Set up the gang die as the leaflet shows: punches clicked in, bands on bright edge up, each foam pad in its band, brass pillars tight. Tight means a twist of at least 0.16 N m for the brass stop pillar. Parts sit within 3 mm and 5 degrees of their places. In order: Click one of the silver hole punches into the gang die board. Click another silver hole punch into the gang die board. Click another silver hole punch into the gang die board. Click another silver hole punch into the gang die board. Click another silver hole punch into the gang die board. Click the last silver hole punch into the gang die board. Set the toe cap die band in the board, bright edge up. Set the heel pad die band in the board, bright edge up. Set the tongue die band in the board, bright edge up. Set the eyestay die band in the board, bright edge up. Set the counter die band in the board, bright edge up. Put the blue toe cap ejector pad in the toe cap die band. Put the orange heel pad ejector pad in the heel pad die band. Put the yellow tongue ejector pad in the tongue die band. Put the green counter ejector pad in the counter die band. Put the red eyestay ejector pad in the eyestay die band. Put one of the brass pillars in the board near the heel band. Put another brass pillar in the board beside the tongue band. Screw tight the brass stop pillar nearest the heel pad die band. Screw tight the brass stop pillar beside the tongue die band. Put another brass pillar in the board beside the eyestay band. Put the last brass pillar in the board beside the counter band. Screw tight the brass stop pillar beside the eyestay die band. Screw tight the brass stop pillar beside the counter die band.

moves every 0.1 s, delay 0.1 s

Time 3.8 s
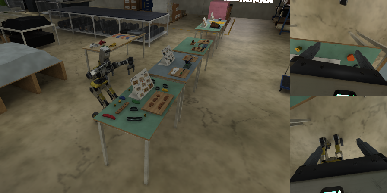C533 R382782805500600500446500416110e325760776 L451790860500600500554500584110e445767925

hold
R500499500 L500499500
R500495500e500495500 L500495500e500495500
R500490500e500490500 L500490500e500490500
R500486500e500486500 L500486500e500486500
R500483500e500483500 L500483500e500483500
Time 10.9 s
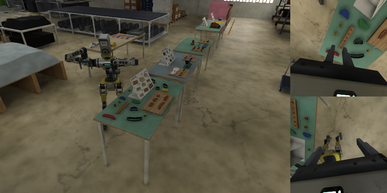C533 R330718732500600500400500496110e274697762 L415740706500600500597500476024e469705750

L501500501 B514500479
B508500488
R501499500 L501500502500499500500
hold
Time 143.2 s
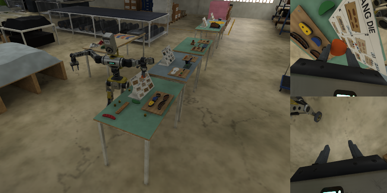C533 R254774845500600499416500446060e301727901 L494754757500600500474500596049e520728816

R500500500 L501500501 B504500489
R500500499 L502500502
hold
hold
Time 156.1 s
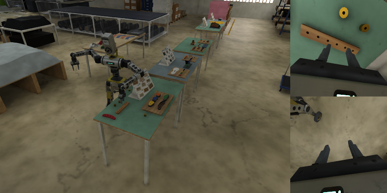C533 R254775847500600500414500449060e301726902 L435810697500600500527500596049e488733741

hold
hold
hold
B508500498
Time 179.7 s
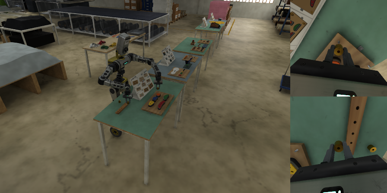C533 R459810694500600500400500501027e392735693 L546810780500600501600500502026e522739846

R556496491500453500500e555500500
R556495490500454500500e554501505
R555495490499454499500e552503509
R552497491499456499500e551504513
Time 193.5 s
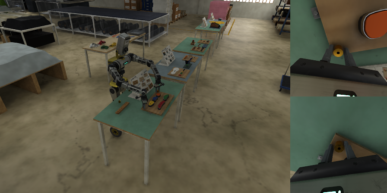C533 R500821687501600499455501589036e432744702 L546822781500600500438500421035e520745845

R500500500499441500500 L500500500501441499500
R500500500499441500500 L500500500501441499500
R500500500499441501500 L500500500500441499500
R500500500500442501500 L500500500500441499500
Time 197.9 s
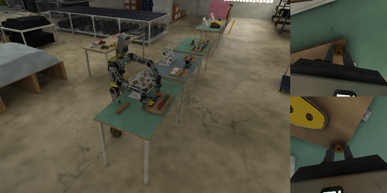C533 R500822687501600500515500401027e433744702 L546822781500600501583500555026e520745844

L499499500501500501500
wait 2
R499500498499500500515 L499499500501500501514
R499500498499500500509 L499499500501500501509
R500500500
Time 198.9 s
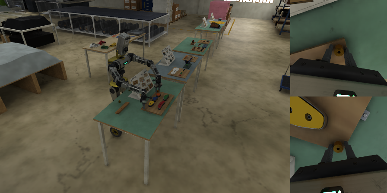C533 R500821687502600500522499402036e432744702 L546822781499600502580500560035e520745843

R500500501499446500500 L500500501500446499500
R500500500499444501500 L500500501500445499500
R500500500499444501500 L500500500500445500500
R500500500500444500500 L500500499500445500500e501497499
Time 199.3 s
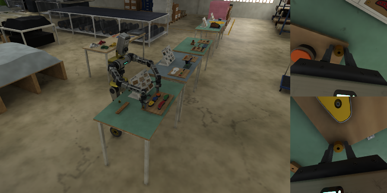C533 R500822687501600499585499447036e432744702 L546822781499600501513499599035e520746844

R500500500500444500500 L500500500501444499500
R500500499499444500500 L500499500501445499500
R500500500499444500500e501496500 L500500500500445499500
R500500500499447500500 L500501500500448499500
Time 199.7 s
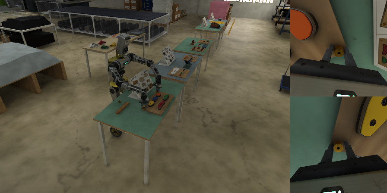C533 R500822687501600500596499528036e432744702 L546822781499600501436498577035e520745844

R500500500500467500500 L500500500500467500500
R500501500500488500465 L500500500500488500465
R500500500
hold
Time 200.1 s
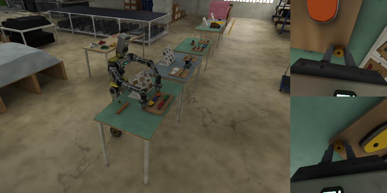C533 R500822687501600500577499564027e433744702 L546822781499600501411499545027e520745844

hold
R500500500500504500500 L501500500500504500500
R500500500500521500500 L500500500500520500500
R500500500500539500500 L500500500500537500500
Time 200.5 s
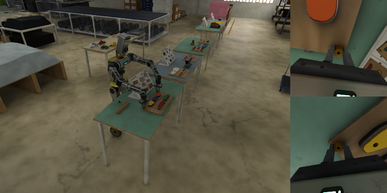C533 R500822687501600500581499559027e433744702 L546822781499600501414499550026e520745844

R500500500501547500500 L500500500500545501500
R500500500501549500500 L501500500499547501500
R500500501501549500500 L501500499499547501500
R501500501501549499500 L501500499500547501500
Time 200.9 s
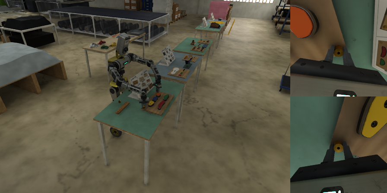C533 R500822687501600499600499493027e433744702 L546822782499600501464499593026e520745844

R501500501501549499500 L501500499500547501500
R501500501501549499500 L501500499500547502500
R502500500501549498500 L501500499500547502500
R502500500501546498500 L501500499500544501500
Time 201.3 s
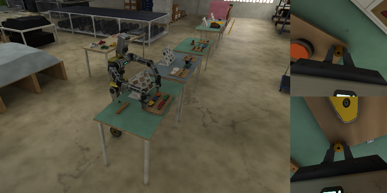C533 R499822687500600499570499428027e433744702 L546822782499600501532499595026e520745844

R502500500501529498500 L501500498500528501500
hold
R501500498499504499500
L500500499500502500500
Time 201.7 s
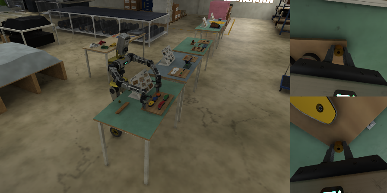C533 R500822687501600500542500409027e432745702 L546822782498600501560500580027e520745844

hold
hold
R501500499500501499515 L499500499500502500514
R501500499500501499507 L499500499500502500507
R500500499499501500500
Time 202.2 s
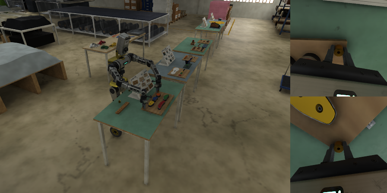C533 R500822687501600500542500409041e432745702 L546822781498600501561500579040e520745844

hold
R500497500 L501498501
R500482500 L501486501
R497468500500498500500e492481492 L500473500500497500500
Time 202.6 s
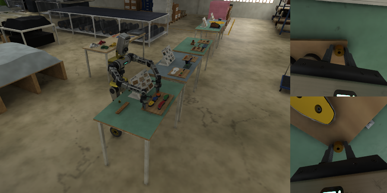C533 R500820687501600499541499409034e432743701 L546821781498600502562500578034e520744844

R486474504500484500500 L497470498500482499500
R474490508500469501505 L495474497500465499505
R467498510500459501500 L495475495500455500500
R464499512500455501500 L494475495500451500500e501484499
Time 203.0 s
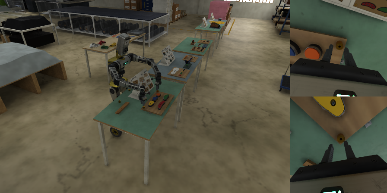C533 R493812689501600499567499426039e421738696 L545809780499600501531499595039e522738846

R462498512500454500500 L494474495500449500500e501482500
R462498512501454500500 L494475496500449500500
R462499512500454501500 L494476496500449500500
R463498512500454501500 L495475495500449500500
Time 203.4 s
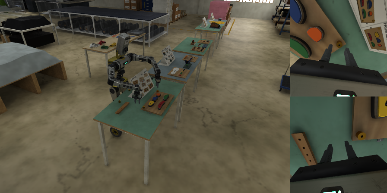C533 R476811694501600500599499486039e404735693 L542798778499600500457500590039e522731846

R463498511500454501500 L494476495500450500500
R465498511500456501500 L494477495500450500500
R471499509500464501500 L494477495500449500500
R479499507500474501500 L494477495500449500500
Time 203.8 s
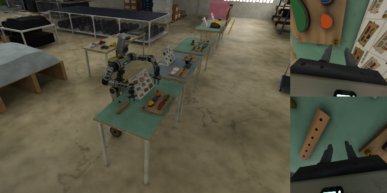C533 R459810700500600500583500555039e390734693 L540786776499600499404500526039e522725846

R489500504501486501500 L494476495500449500500
R496500501 L495477495500451500500
R500500499500500500500 L496482496500459500500
L497486498500470500500
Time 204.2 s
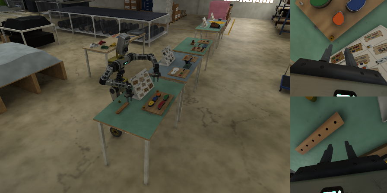C533 R456810701500600501576500565039e388734693 L538778774500600499407500464039e521720845

R500500500 L498492499500484500500
L500498500500494500500
L500501500
hold
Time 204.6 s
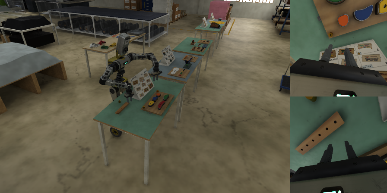C533 R456810700500600500576500565039e388734693 L537775774500600499417500445039e521719845

L500500500 B499500500
B491500500
B478500501
B463500503
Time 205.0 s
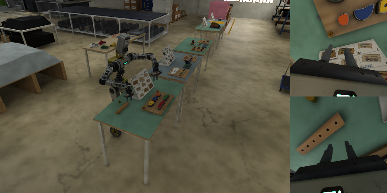C533 R453810702499600500576500565039e384734695 L534775775500600499417500445039e517719847

B451500504
B445500504
B444500503
B448500503
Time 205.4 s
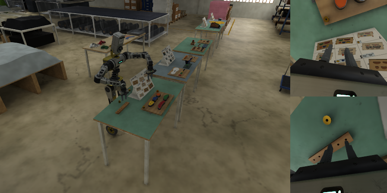C533 R434810713500600500575500566039e365734705 L513775788500600499417500444039e497719858

B457500503
B470500502
B486500501
hold
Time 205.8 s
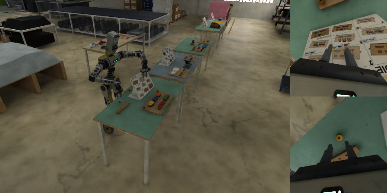C533 R422809720500600500575500566039e354734711 L501774795501600499418500443039e484719865

hold
hold
hold
hold
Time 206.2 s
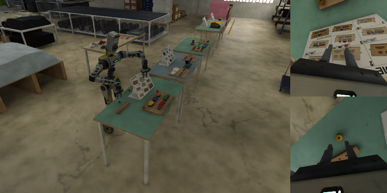C533 R423810720500600500575500566039e354734711 L502775794500600499418500443039e485719865

hold
R500507501 L512500492500500500516
R499514501 L520497485500499500500
R499516501 L505485488500492500500
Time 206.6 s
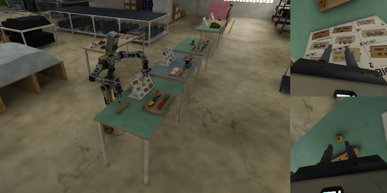C533 R422813720500600500575500566039e355735711 L506774791500600499418500443055e483720860

R499513501 L483471496500484500500
R499506501 L464462504500478499500
L452462507500474500500
R500500500 L444471510500472500500
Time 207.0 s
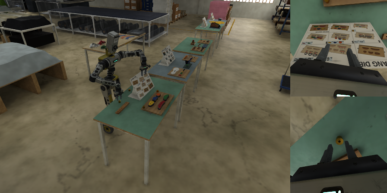C533 R422816720500600500575500566039e355736711 L493760792501600499439500421055e482711863

L440483513500472500500
L438498516500472501500
L439512516500472501500
L444528514500472501500e498495500
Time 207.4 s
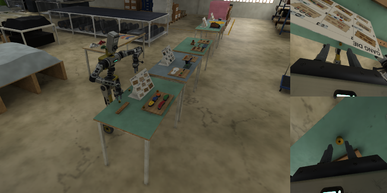C533 R422816720500600500575500566039e355736711 L467758798502600499477499403055e482705869

L451541511501473501500
L460551507501474501500
L470557503500475501500
L479562498500477501500
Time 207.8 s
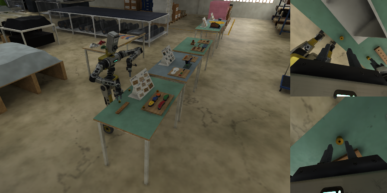C533 R422816720500600500575500566039e355736711 L449779801502600500517500401055e481708863

L487563494500480501500
L494563491499486501500
L499560490499492500500
L501549491
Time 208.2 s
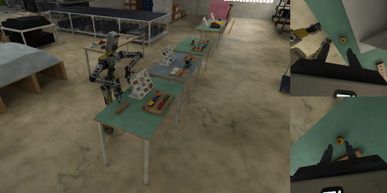C533 R422816720500600500575500566039e355736711 L446806798501600500538500407055e481723853

L502536493
L502520497
hold
hold
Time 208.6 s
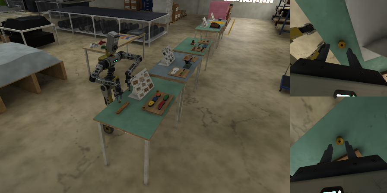C533 R422816720500600500575500566039e355736711 L446816796501600500538500408055e480729851

hold
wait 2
R501501500 L501500499
hold
hold
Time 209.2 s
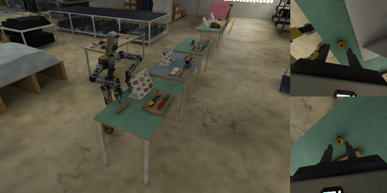C533 R422816720500600500575500566039e356736711 L447816796501600500538500408055e480729851

hold
Le501504501
Le503516507
Le504526511
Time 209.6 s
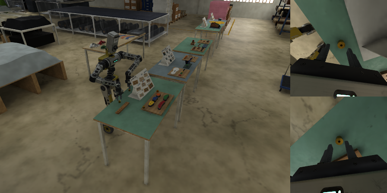C533 R422816720500600500575500566039e356736711 L446816796501600500538500408055e480732852

Le502529510
Le501529511
Le499523507
hold
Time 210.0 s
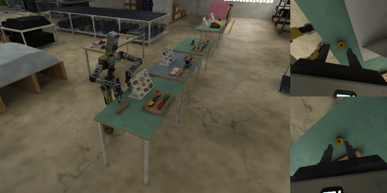C533 R422816720500600500575500566039e356736711 L447816796501600500538500408055e481744856

hold
hold
R500502501500488500500 L501502498500509500484
R500504502500475500500 L503504496500519500500
